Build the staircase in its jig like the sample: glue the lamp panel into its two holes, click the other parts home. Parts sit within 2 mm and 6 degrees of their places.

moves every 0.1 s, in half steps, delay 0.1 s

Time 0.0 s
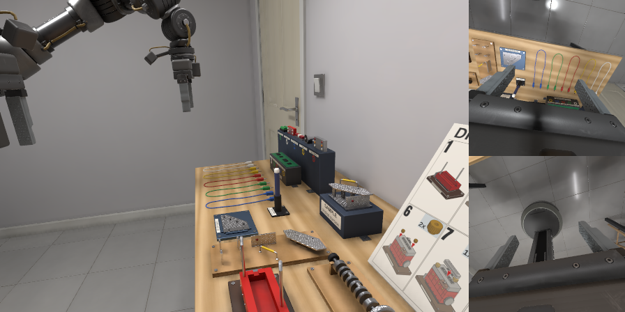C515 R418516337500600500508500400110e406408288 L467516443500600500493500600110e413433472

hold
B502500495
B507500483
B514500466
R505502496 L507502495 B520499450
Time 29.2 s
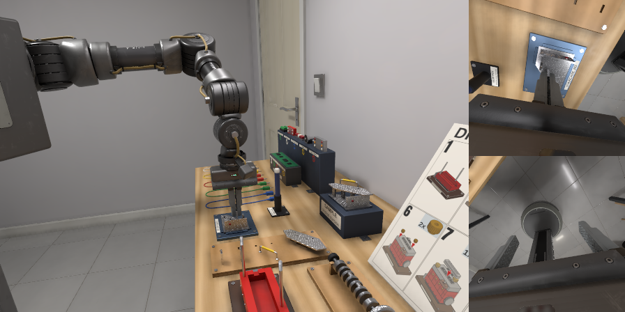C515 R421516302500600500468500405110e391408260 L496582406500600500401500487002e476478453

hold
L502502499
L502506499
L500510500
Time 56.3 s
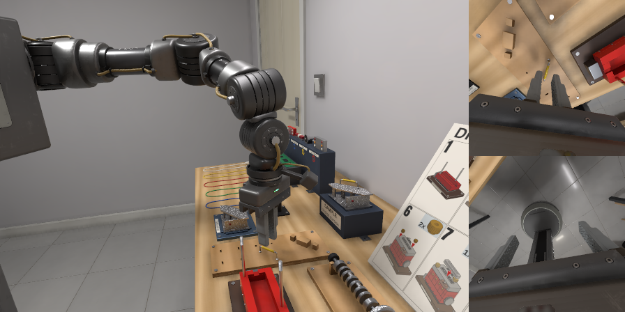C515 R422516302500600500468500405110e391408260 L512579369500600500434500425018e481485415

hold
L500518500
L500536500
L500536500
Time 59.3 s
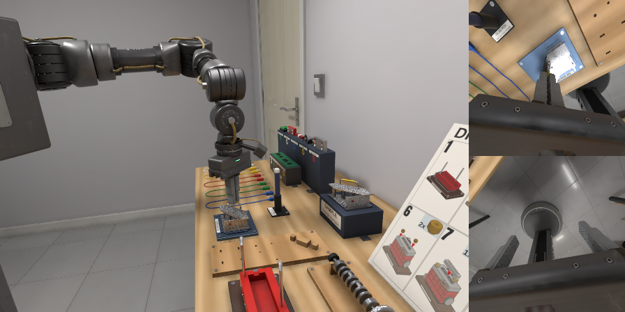C515 R421516302500600500468500405110e391408260 L495575409500600500434500425003e474480459

hold
L500502500
L499506498500498500500
L499510498
L500512500
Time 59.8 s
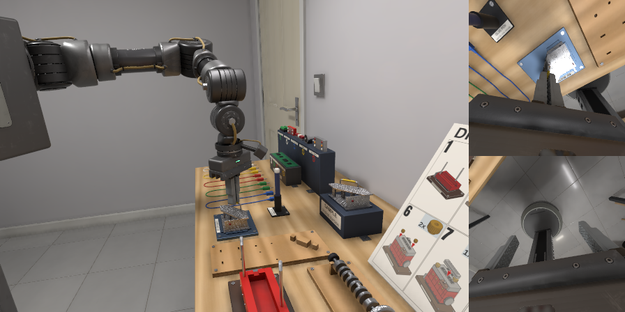C515 R421516302500600500468500405110e391408260 L495576408500600500435500424003e474481459

L500516500
L500520500
L499520498
hold
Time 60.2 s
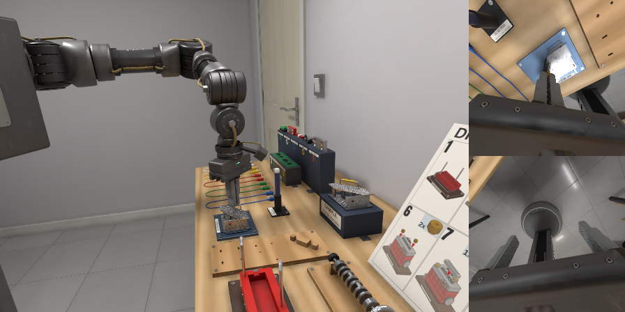C515 R421516302501600500468500405110e391408260 L495576409501600500435501424003e474481459

hold
hold
hold
L500510500
L500502500500500500515
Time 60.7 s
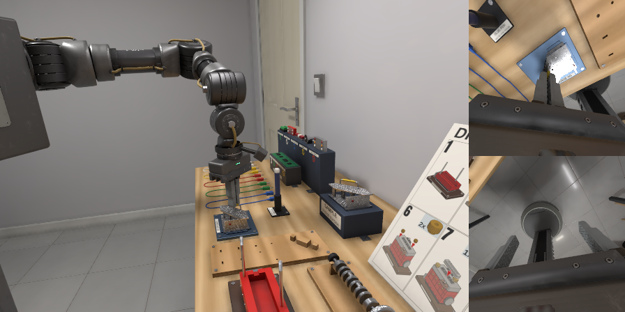C515 R421516302500600500468500405110e391408260 L495577409501600500435501424003e474481459

L499500498
hold
hold
L498496501
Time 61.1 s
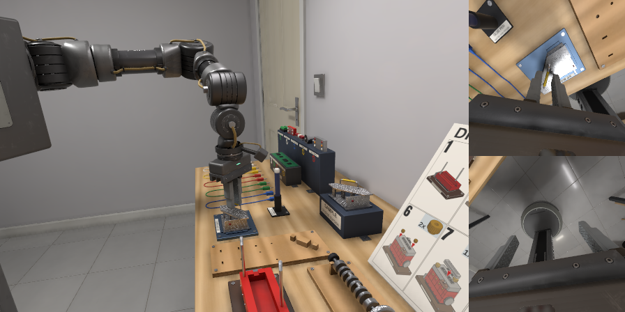C515 R421516302500600500468500405110e391408260 L495577408501600500435501424018e474481459

L500484500
L500468500500500500540
L500452500500500500540
L496442501500500500540e495450504
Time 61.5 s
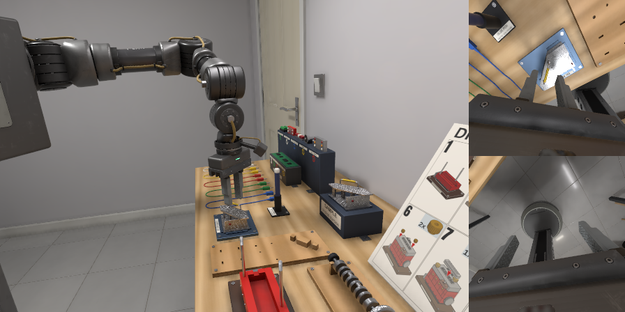C515 R422516302500600500468500405110e391408260 L495571408501600500435501424047e474478460

L493428503500500500533e491432506
L488416503e487424510
L483416505501500502500e484432513
L481424507e483440511
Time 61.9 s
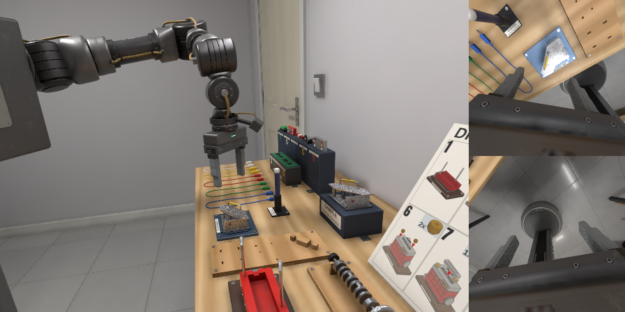C515 R421516302500600500468500405110e391408260 L493555409501600500435501424080e471464462

L483440507e484448508
L489456504e486452501
L494476500
hold
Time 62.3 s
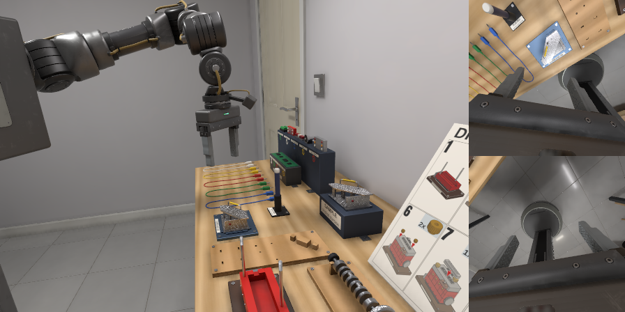C515 R421516302500600500468500405110e391408260 L490545410501600500435501424080e468455463

hold
hold
hold
hold
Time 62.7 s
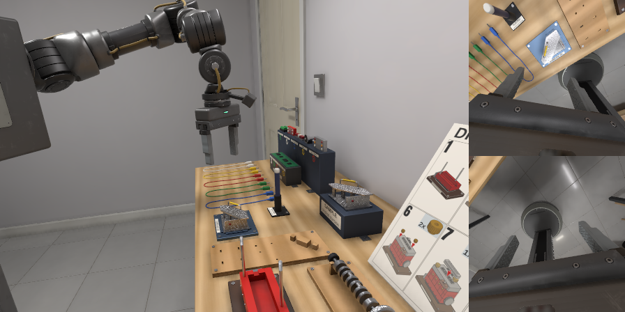C515 R422516302500600500468500405110e391408260 L490545410500600500435500424080e468455462

hold
hold
hold
hold
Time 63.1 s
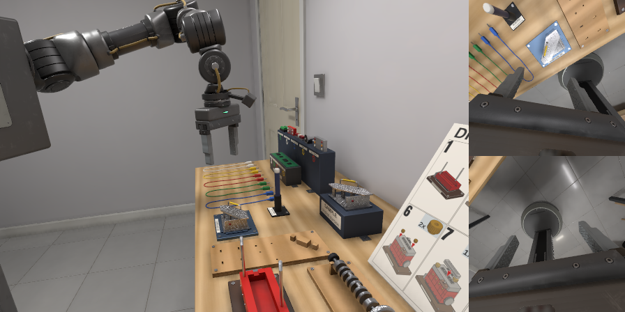C515 R421516302500600500468500405110e391408260 L490545410500600500435500424080e468455462

hold
hold
hold
hold
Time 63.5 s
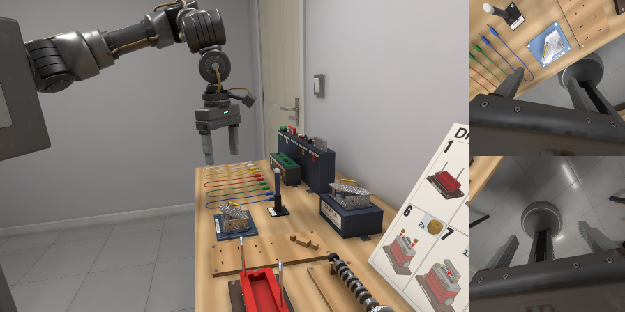C515 R421516302500600500468500405110e391408260 L490545410500600500435500424080e468455462

done
